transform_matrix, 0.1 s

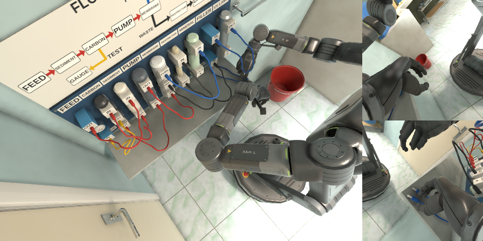R 476 -56 39, 0 1 -100, -31 95 0, 21, tips 15 29 124, 24 64 125, 7 65 125, -10 40 66, -21 39 59. L 308 40 62, 0 0 -100, 21 98 0, 21, tips 15 -29 124, 24 -65 125, 6 -65 125, -10 -40 66, -21 -39 60. Base. Camera 151 533 972, 35 -15 -92, -63 -77 -11
right matrix: -0.950 -0.312 0.002 0.476 -0.312 0.950 0.006 -0.056 -0.004 0.005 -1.000 0.039; gripper: 0.021; thumb: 0.015 0.029 0.124; index: 0.024 0.064 0.125; middle: 0.007 0.065 0.125; ring: -0.010 0.040 0.066; little: -0.021 0.039 0.059
left matrix: -0.978 0.209 -0.002 0.308 0.209 0.978 0.003 0.040 0.002 0.002 -1.000 0.062; gripper: 0.021; thumb: 0.015 -0.029 0.124; index: 0.024 -0.065 0.125; middle: 0.006 -0.065 0.125; ring: -0.010 -0.040 0.066; little: -0.021 -0.039 0.060
base: 0.000 0.000 0.000

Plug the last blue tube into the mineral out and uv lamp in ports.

right matrix: -0.946 -0.324 0.000 0.472 -0.324 0.946 0.000 -0.057 0.000 0.000 -1.000 0.022; middle: 0.006 0.065 0.125; little: -0.021 0.039 0.060
left matrix: -0.978 0.209 -0.001 0.308 0.209 0.978 0.002 0.040 0.002 0.001 -1.000 0.062; index: 0.023 -0.064 0.125; little: -0.021 -0.039 0.059
